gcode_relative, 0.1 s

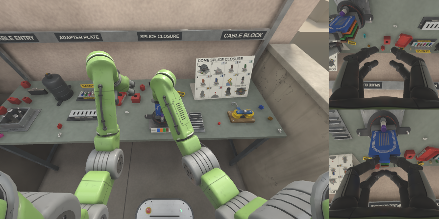R 610 12 1048, 49 3 -87, -3 100 2, 17, tips 18 -15 146, 18 18 146, -18 5 146, -18 -5 146. L 584 189 1132, 50 0 -87, 0 100 0, 29, tips 18 23 147, 18 -22 146, -18 -22 146, -18 22 146. Base. Head 0 52. Camera 109 1 1598, 61 0 -79, 0 -100 0

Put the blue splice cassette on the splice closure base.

T1 G91 G1 X0.0 Y-0.2 Z-2.6 A0.0 B0.0 C0.0 S2.4
T2 G91 G1 X0.0 Y0.0 Z0.0 A0.0 B0.0 C0.0 S28.7
